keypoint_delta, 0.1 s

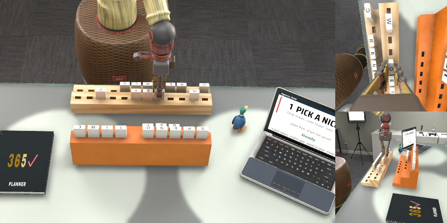R 36 1493 1336, 0 100 0, 2 0 -100, 15. Camera 1590, 3 77 64, 100 -4 0

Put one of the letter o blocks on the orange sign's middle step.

R500473499501500493501499507
